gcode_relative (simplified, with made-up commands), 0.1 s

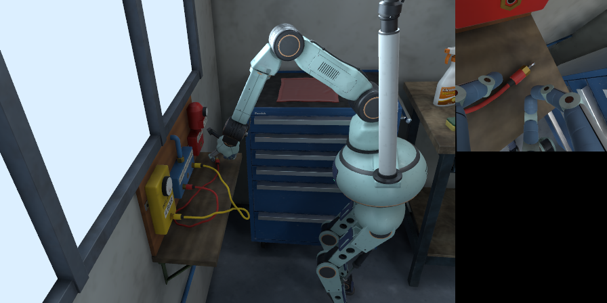R 522 37 875, 38 -49 -79, -74 -67 6, 28, tips 0 -50 146, 8 4 146, -7 4 147. Camera 75 1335 1753, 27 -80 -53, -96 -27 -7

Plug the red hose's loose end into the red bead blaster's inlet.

G91 G1 X0.7 Y-1.6 Z-3.2 A0.0 B0.0 C0.0 S22.3
M100 (thumb) 0.0 4.9 0.9
M100 (index) -3.4 -1.9 0.2
M100 (middle) 3.1 -1.9 0.0
